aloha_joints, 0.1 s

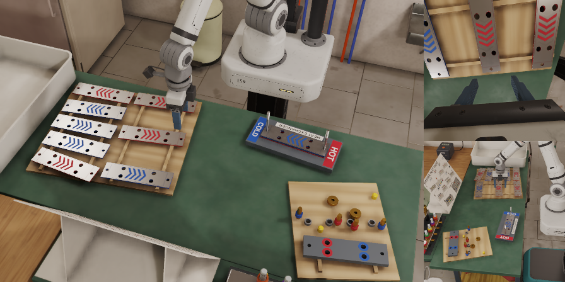R joints 19 20 120 1 40 64, 477 -139 110, 1 1 -100, -99 -10 -1, 67. Torso joints 536. Base. Camera 1456 284 1156, -64 -22 -74, -32 95 0
[0.329, 0.344, 2.094, 0.017, 0.700, 1.125, 0.61, 0.536, 0.000, 0.000, 0.000]

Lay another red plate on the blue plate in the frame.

[0.430, 0.482, 2.009, 0.009, 0.641, 0.991, 0.61, 0.536, 0.000, 0.000, 0.000]
